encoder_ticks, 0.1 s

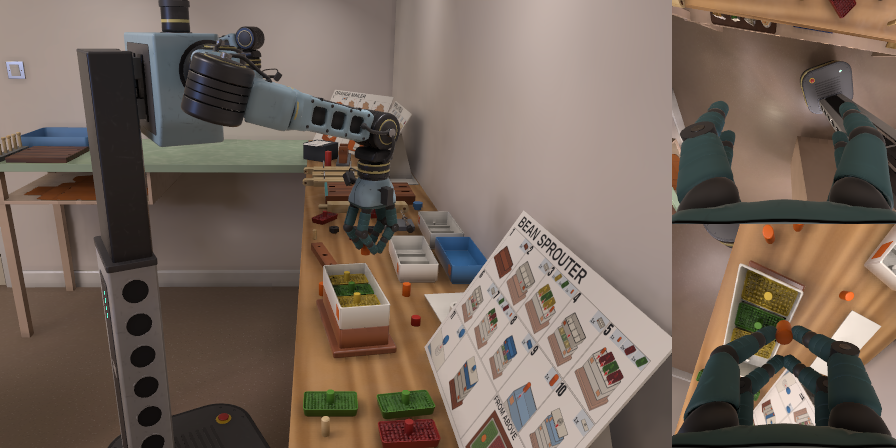R joints 88 115 -105 124 81 -75 6, 274 -471 158, 0 1 -100, 100 7 0, 12, tips 19 -14 131, 19 15 131, -19 6 130, -19 -6 130. L joints 34 80 -19 133 94 -107 118, 342 308 302, 0 0 -100, -34 -94 0, 112, tips 19 66 131, 19 -66 131, -19 -66 131, -19 66 131. Torso joints 827. Base. Camera -278 -1313 543, 46 82 -32, 87 -49 1
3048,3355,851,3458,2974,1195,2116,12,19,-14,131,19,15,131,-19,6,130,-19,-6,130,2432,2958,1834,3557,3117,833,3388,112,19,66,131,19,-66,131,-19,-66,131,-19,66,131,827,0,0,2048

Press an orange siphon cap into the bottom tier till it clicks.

3050,3447,837,3384,2991,1209,2080,0,19,-7,128,19,2,127,-19,-3,126,-19,3,126,2434,2956,1833,3557,3117,831,3388,112,19,66,131,19,-66,131,-19,-66,131,-19,66,131,826,0,0,2048
